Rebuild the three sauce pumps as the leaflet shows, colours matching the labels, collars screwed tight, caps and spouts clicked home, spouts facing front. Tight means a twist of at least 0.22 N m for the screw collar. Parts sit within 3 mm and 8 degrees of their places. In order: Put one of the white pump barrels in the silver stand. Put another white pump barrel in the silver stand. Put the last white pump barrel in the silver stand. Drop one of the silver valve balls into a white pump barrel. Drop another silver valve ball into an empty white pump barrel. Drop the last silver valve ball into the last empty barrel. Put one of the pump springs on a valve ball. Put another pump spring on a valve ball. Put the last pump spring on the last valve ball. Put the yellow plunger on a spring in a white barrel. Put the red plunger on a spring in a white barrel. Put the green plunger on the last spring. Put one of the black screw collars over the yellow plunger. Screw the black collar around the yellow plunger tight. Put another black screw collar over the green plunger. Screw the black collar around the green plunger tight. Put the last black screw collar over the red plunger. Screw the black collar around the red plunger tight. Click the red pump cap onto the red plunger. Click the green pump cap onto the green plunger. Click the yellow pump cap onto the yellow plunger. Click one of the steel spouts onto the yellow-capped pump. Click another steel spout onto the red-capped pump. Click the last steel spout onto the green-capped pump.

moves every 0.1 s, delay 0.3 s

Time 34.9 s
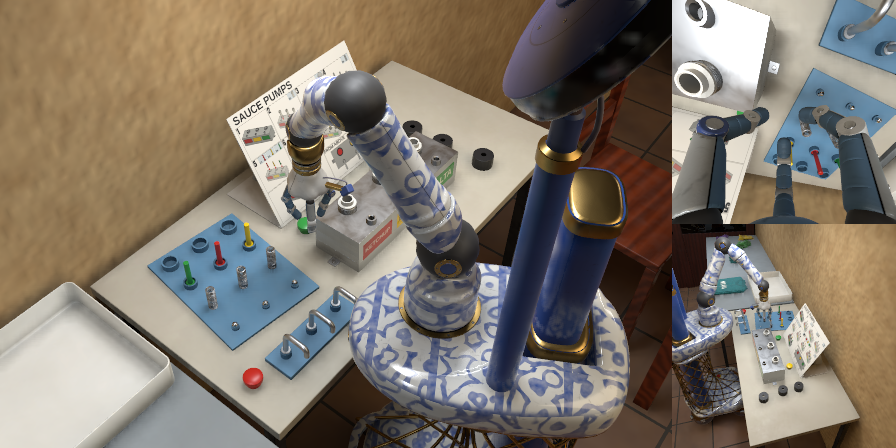C546 R478800540501600501420501440040t500472646i524514646m476514646e504680488

R462515458500498500500
R462516458500498500500
R463518458500498501500
R464520459499498501500e481518478
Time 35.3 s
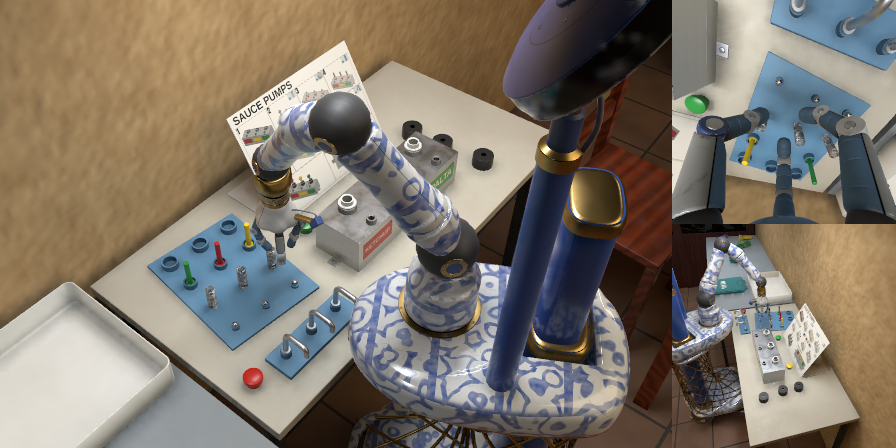C546 R462806522501600501422501438040t500472646i524514646m476514646e497684478

R465523461499498501500
R468526464
R477526474500499501500
R487522485
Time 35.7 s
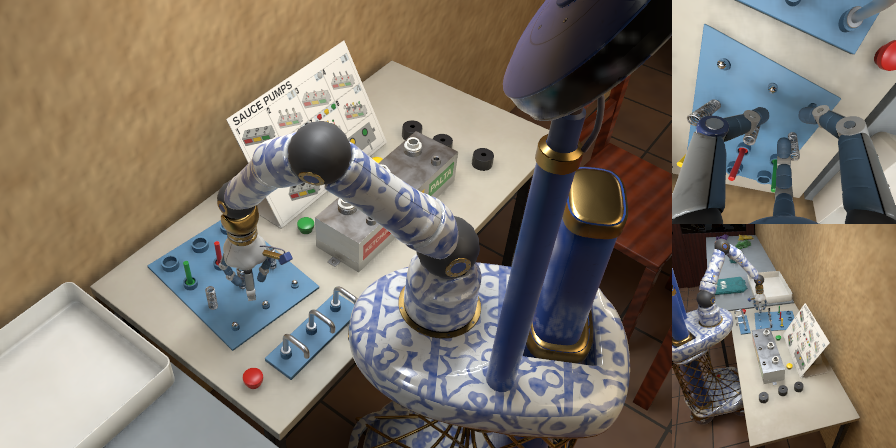C546 R447815505501600501424501435040t500472646i524514646m476514646e489692469

R495513495
R499505499
hold
hold
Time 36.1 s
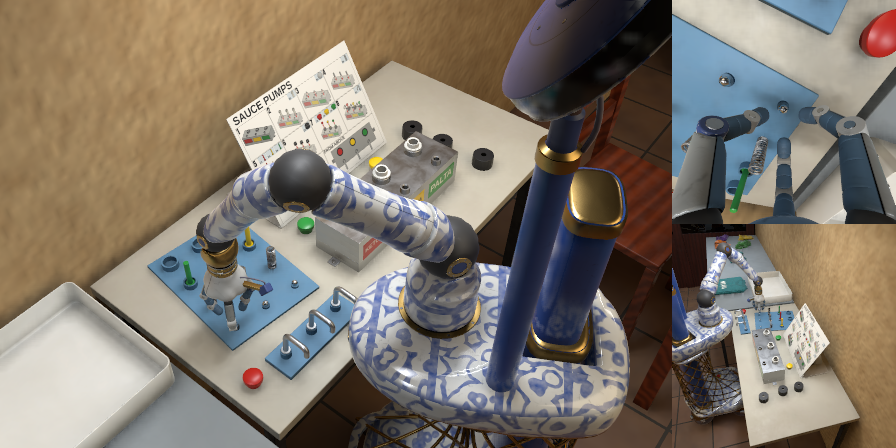C546 R441824497500600501424501435040t500472646i524514646m476514646e483698465

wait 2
R502504501t500502500i498499500m502499500
R503509502499500500500t500504500i496498500m504498500
R502514502
R501517502t500504500i496498500m504498500
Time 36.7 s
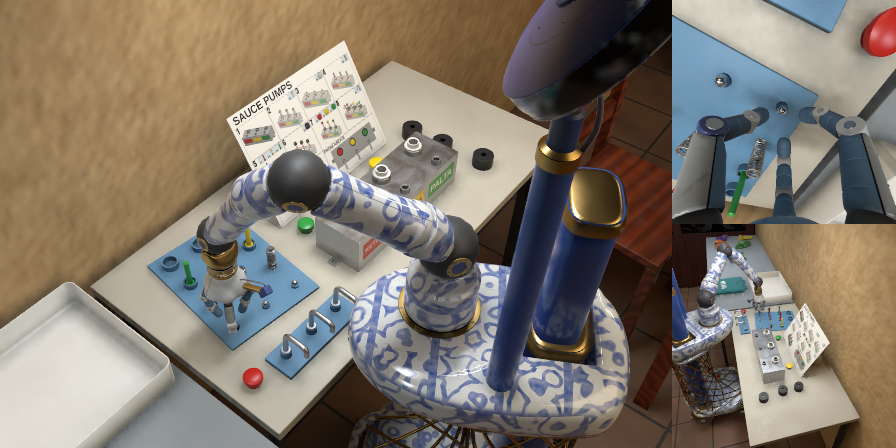C546 R441824497500600501424500435040t500472646i524514646m476514646e483699466

R501515501t500504500i496498500m504498500
R501510500t500504500i496498500m504498500
Rt500504500i496498500m504497500
R500501500t500504500i496498500m504497500
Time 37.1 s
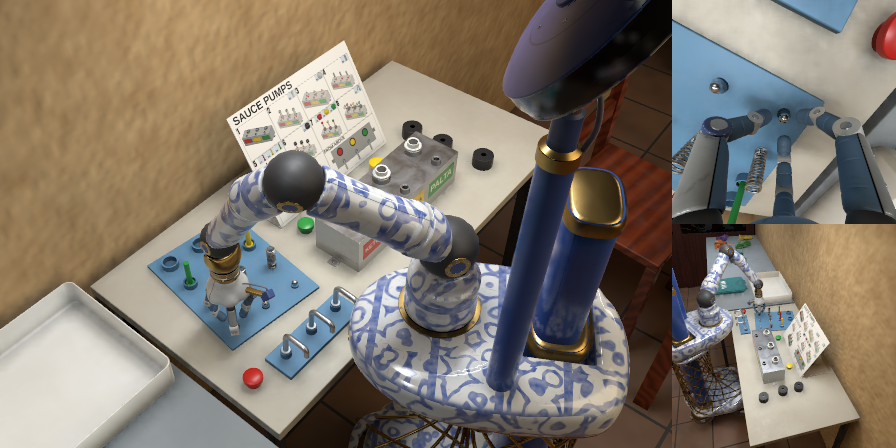C546 R442830498500600500424500435031t500477646i520512646m480512646e480702468

Rt500504500i496498500m504497500
Rt500504500i496497500m504498500
Rt500504500i496497500m504498500
Rt500504500i496497500m504498500
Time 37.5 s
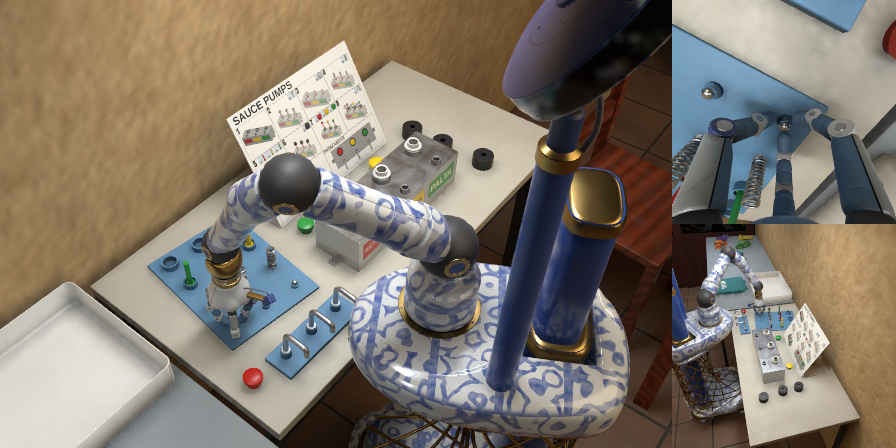C546 R442832498500600500424500435020t500482646i516509646m484509647e479703469

Rt500504500i501500500m504497500
Rt500499501i501500500m505497500
Rt500502499i495497498m503498498
Rt500503498i492495497m505498497
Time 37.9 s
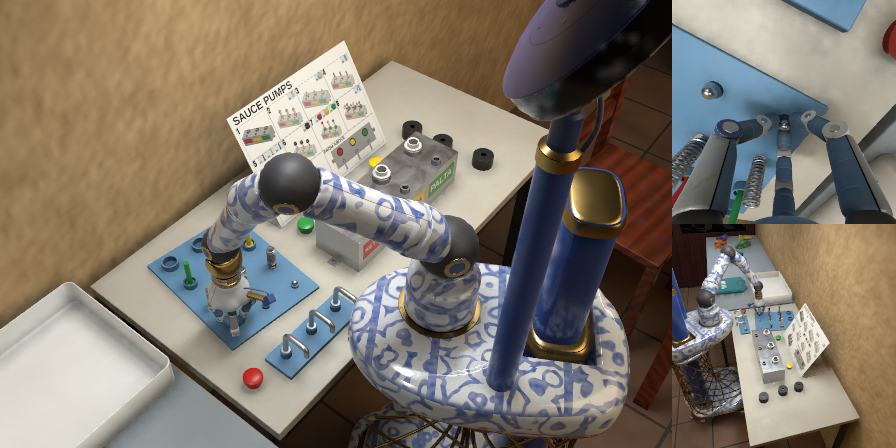C546 R442832498500600500424500435012t500486646i513507647m489507647e479702469

R501498501t500504498i492496497m504498497
R505489506e505493499
R512480513i494497497e511485502
R522474524500501500500
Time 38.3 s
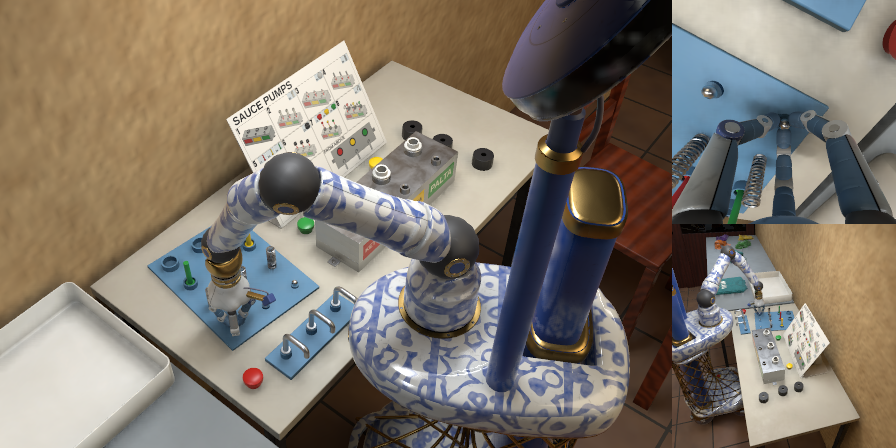C546 R442832498500600500424500435010t500486646i512507647m490506647e480702469

R531473535500502500500
R535475540500502499500
R536476540500502499500t500504498i494496497m505498497
R536477540500502499500t500505498i493495496m506498497
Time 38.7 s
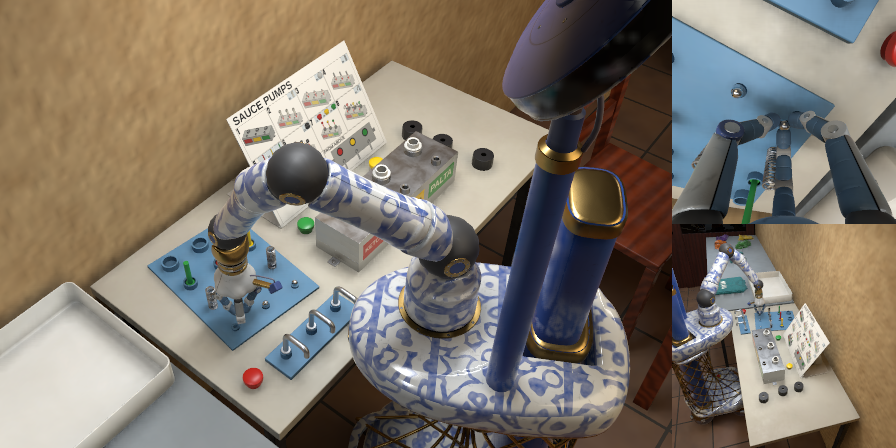C546 R448823505499600500424499435010t500486646i512507647m490506647e486694473

R537478541500502499500e519485518
R537479542501502499500e518487516
R537479541501502499500e518488517
R536480541500502500500e517490518
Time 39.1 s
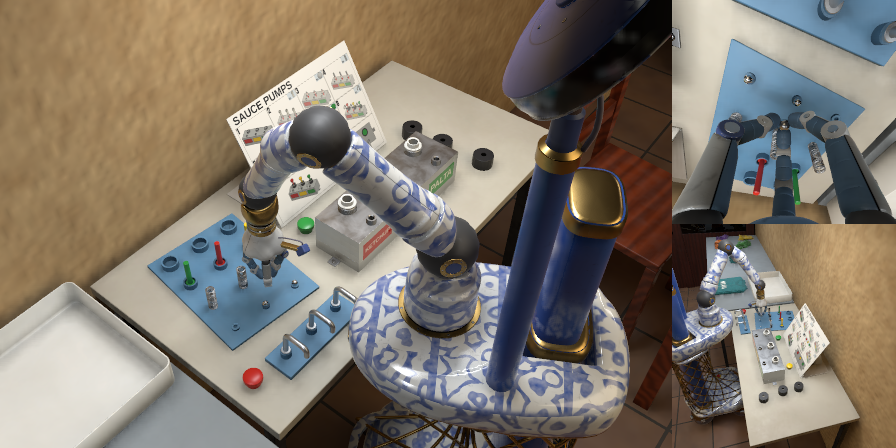C546 R463813522500600499422499438010t500487646i512507647m490505646e495686483

R537480542500502500500
R537481542501503499500
R538482542
R537483542500502499500
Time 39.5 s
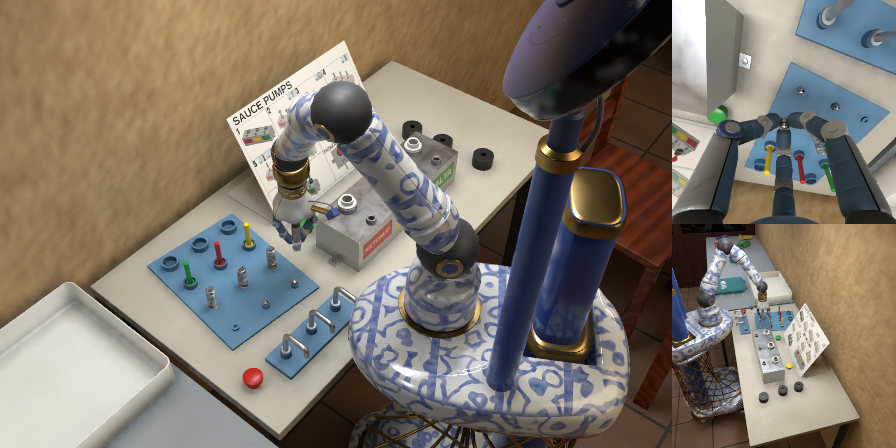C546 R478805539499600499420499440010t500487646i512507647m490506646e502681491

R538483543500502500500
R538484542500502500500
R538485542501502499500i494495497e504504521
R538488543501502499500t500504498m504498498e502507524
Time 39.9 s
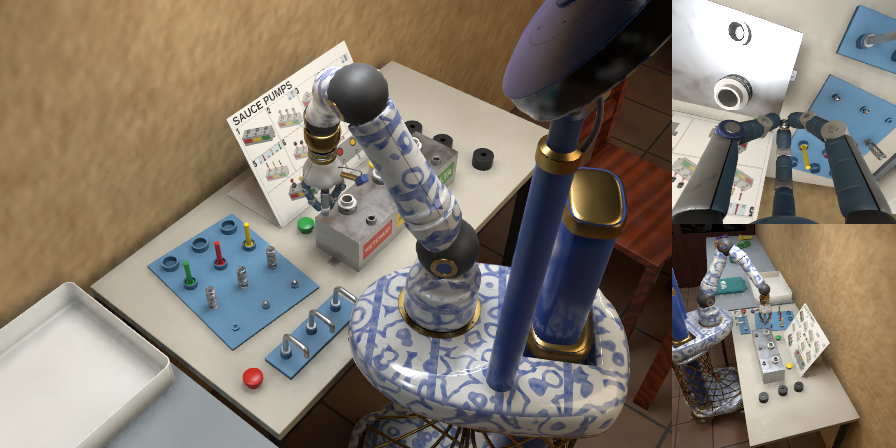C546 R493797557500600499418499443010t500487646i512507647m490506646e508680499

R537491542500503499500i495496497m504499498e503509527
R538495542e504512531
R537500540501502500500e504514533
R526509530i494496497
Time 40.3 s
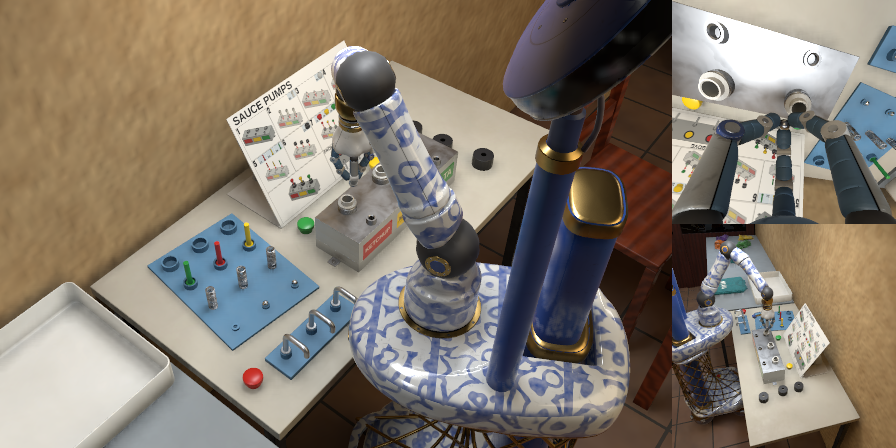C546 R509792574500600500417500445010t500487646i512507647m490506646e510682510

R516514518501501500500m504498498
R506510507i493495497m505498498
Rt500505498i493495496m505497497
R500500500
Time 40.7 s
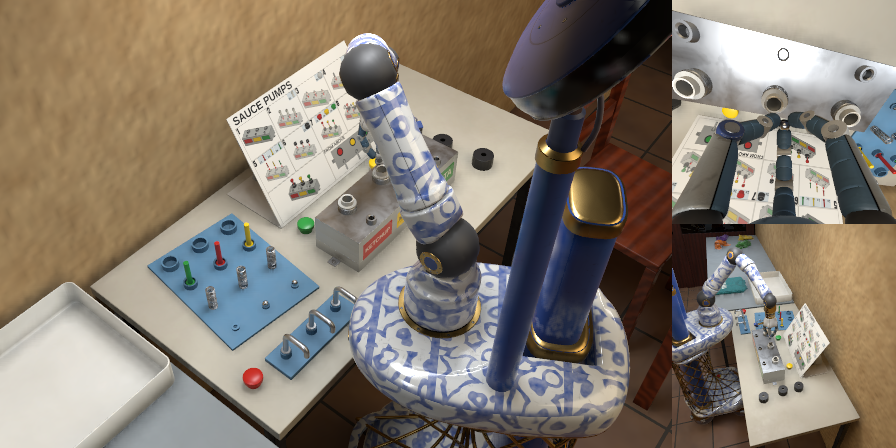C546 R522793589500600499415499447010t500487646i512507647m490506646e511688522

hold
hold
Rt500504498i495496497m503499499
hold
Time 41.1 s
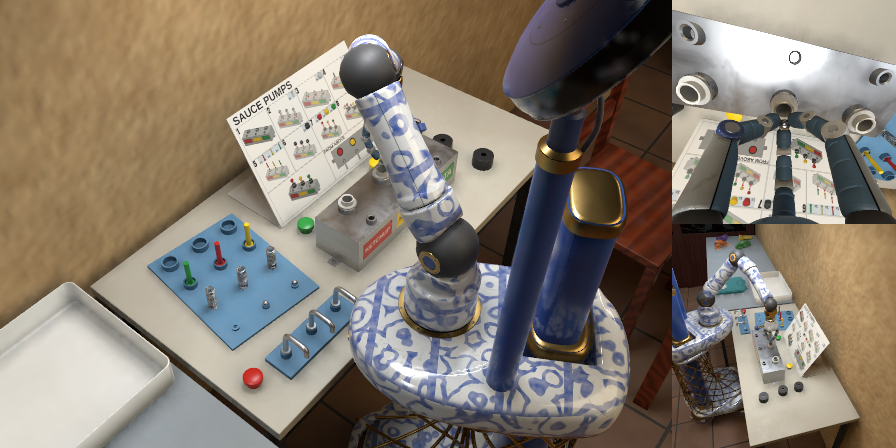C546 R523795590500600500415500447010t500487646i512507647m490505646e511688523

hold
R500506500
R499513499
R500515500
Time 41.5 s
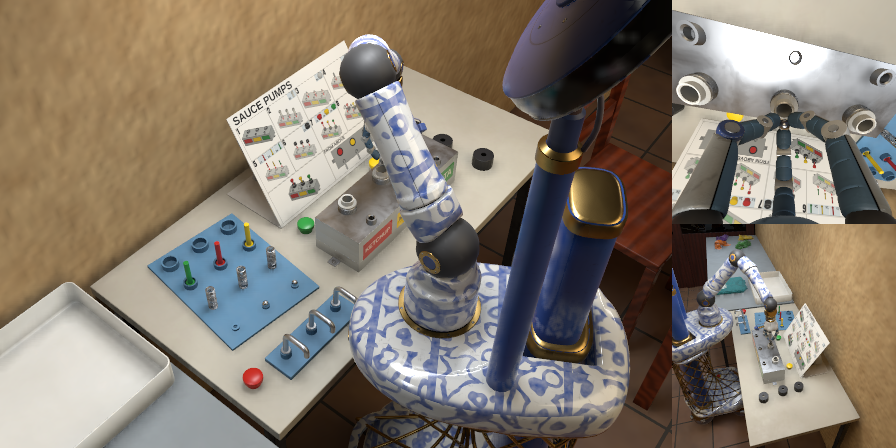C546 R523795590500600500415500447010t500487646i512507647m489506646e511688523

R500512500
R500507499i494496497m504499498
hold
hold
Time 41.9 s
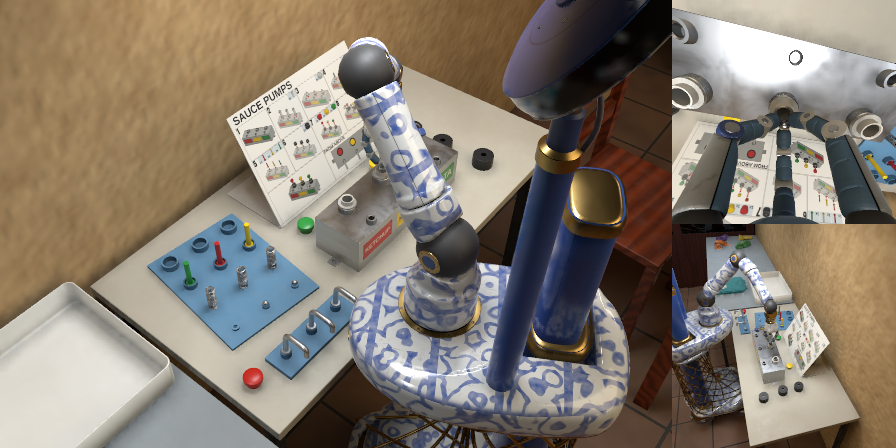C546 R523800590500600500415500447010t500487646i512507647m489506646e510690525

Rm504498498
Ri495496498m503499499
Rt500501499i498499499m501500499
R500500501500499500500t500499500i501500500m499500500
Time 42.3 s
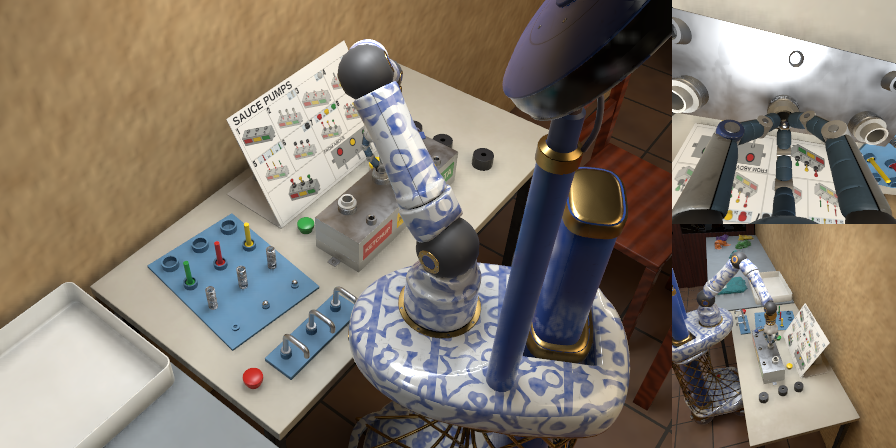C546 R523801590500600500415500447010t500487646i512507647m490506646e510690525

Rt500498500i501501500m499501500
R500500500t500498500i502501500m498501500
Rt500498500i502501500m498502500
Rt500495500i505503500m494503500
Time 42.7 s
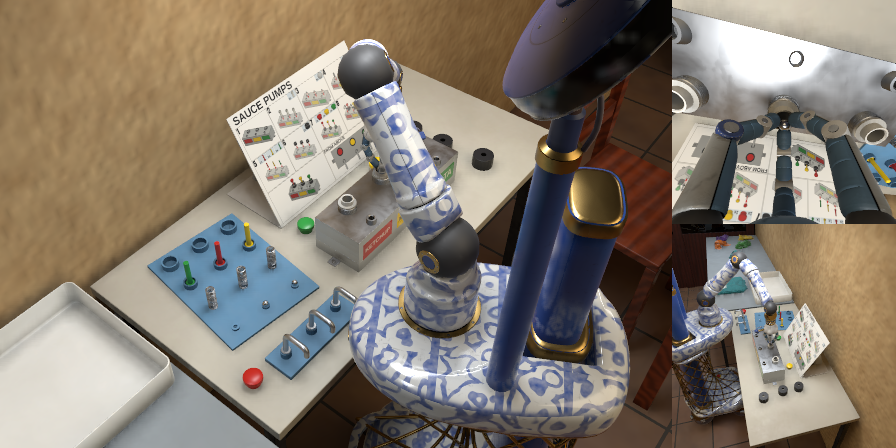C546 R523801590500600500415500447012t500486646i513507647m489506646e510690525

R500499500t500489500i509505499m490506500
R499496499t500489500i509505499m489506500
R496490495i507504500
R491485489
